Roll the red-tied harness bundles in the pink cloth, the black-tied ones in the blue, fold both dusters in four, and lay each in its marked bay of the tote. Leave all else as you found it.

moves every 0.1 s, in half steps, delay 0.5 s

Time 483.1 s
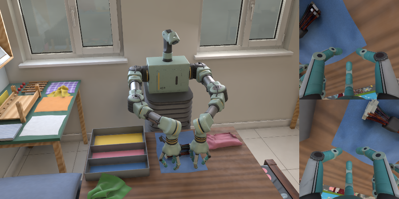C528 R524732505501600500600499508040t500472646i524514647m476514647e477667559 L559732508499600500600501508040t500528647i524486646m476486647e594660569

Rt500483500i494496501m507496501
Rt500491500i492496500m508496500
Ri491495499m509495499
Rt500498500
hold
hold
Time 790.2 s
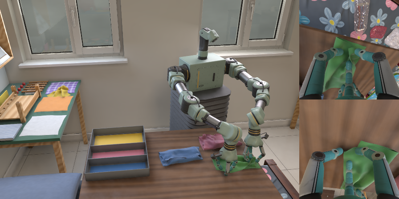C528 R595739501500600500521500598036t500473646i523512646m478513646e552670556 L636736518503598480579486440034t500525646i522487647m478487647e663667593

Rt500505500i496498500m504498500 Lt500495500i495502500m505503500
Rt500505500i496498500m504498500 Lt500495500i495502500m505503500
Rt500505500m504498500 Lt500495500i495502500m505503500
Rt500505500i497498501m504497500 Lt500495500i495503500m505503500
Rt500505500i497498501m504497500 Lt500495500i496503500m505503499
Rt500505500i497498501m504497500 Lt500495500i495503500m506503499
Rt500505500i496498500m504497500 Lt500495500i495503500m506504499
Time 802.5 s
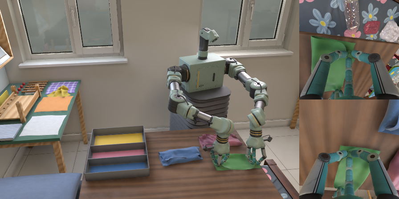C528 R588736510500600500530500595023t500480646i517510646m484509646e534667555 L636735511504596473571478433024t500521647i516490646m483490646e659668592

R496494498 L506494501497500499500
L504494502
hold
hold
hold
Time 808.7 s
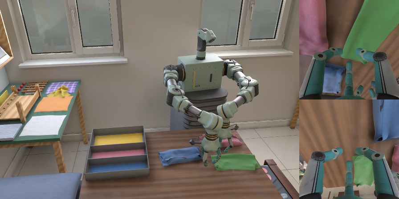C528 R569723501500600500559500581038t500473647i523513647m477514647e531660560 L591729530501600498579499438038t500527647i523487646m477487646e637661583

hold
L499518503
L499536503
L499546503
L501542502
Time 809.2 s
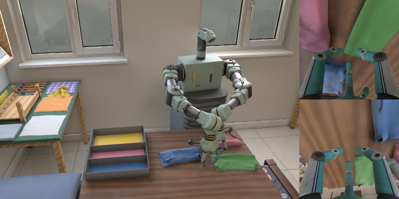C528 R569723500500600500561500580038t500473647i523513647m477514647e531660560 L587731530500600500579500438038t500527647i523487646m477487646e633662583

L501530502
L502520503
L502512503
L502504503
hold
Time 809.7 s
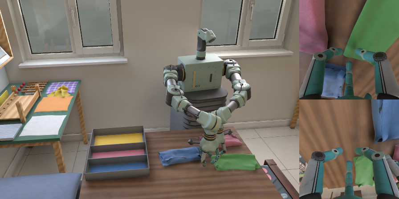C528 R569723500500600500561500580038t500473647i523513647m477514647e531660560 L587737530500600500579500438038t500527647i523487646m477487646e632666583

hold
Lt500497500i497502500m503502500
Lt500496500i496502500m504502500
Li496502500m504502500
Lt500496500i496503500m504502500
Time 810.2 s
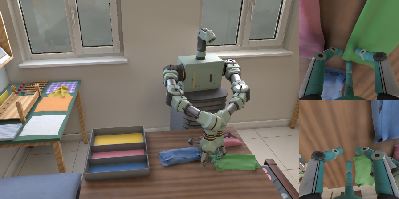C528 R569723500500600500561500580038t500473647i523513647m477514647e531660560 L587739530500600499579499438037t500526646i523487646m477487646e631668584

Lt500496500i496503500m504503500
Li496503500m504503500
Lt500496501i496502500m504503500
Lt500496501i495502500m504502500
Lt500496500i495502500m505502500
Lt500495500i495503500m505503500
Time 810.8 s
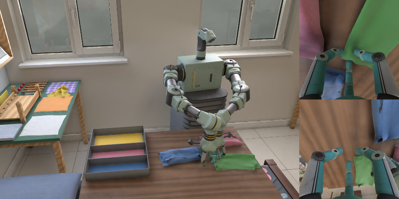C528 R569723500500600500561500580038t500473647i523513647m477514647e531660560 L587739530501600499579499438026t500521646i518490647m482489647e631668584

Lt500495500i495503500m505503500
Lt500495500i495503499m505504499
Lt500495500i494503499m505504499
Lt500499500i494504499m505504499
Li494504499m505504499
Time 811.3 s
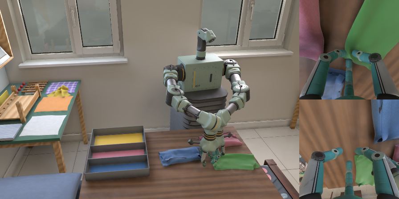C528 R569723500500600500561500580038t500473647i523513647m477514647e531660560 L587739530501600499579499438014t500516647i512493647m487492647e631668584

Lt500500499i494505498m506504499
Li498502498m507504499
Lt500496498i494503497m505502497
Lt500491496i488506493m510505493
Lt500487494i482510489m515508489
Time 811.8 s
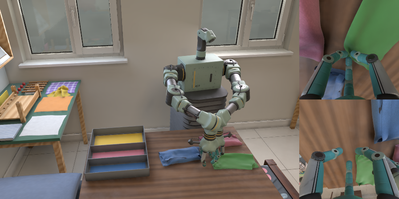C528 R569723500500600500561500580038t500473647i523513647m477514647e531660560 L586739530500600499579499438007t500515647i509495648m492496648e631667584

Lt500486493i481511488m518509488
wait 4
L503498505497500499500
L503492505494500499500
L503486505487500499500
L504480507483500499500
L505478508474500500500
L505480508466498503500
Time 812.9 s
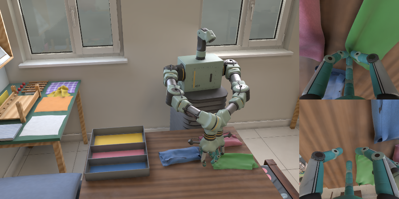C528 R569723500500600500561500580038t500473647i523513647m477514647e531660560 L586739530500600500579499438005t500513647i508495647m492496647e631667584

L505484511456498505500
L505486511449498506500
L503488512448498507500
L501492513449498509500
L499494513456498509500
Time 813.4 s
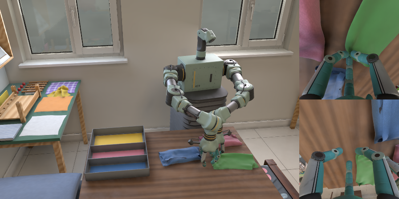C528 R569723500500600500561500580038t500473647i523513647m477514647e531660560 L587736530501599484579490439005t500513647i508496647m492497647e639665583

L499496513467498507500
L500496507479498504500
hold
hold
L502498503
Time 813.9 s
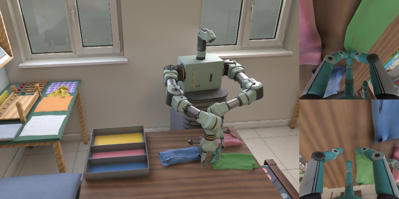C528 R569723500500600500561500580038t500473647i523513647m477514647e531660560 L587735531498589455580475446004t500513647i508496647m492497647e652664584

L502498503
hold
hold
hold
hold
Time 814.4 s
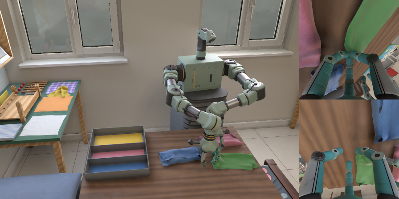C528 R569723500500600500561500580038t500473647i523513647m477514647e531660560 L587734531497585447581472449004t500513647i508496647m492497647e653664584

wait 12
R520500513500504500500
R544506524500510500500
R573520539500520500500
R585536548498526501500
R582560550500524500500
R564574544500518500500
R540570533
R518552521
R506532513
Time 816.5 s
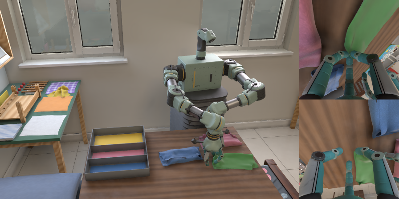C528 R579727505500600500568500573038t500473647i523513647m477514647e534661560 L587734531497585447581472449004t500513647i508496647m492497647e653664584

R500520507
R500510504
R499504503
hold
R499504503i501500500
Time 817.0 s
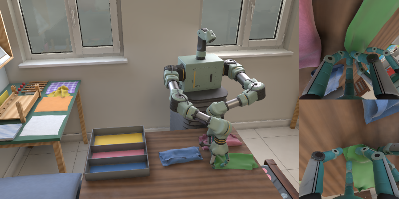C528 R585738510500600501572500569038t500473647i523513647m477514647e536669561 L587734531497585447581472449004t500513647i508496647m492497647e653664584

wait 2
Rt500505500i496498500m504497500
hold
Rt500505500i496498500
Rt500505500i496498500m504498500
Rt500505500i496498500m504498500
R498504504498500501500t500505500i496498500m504498500
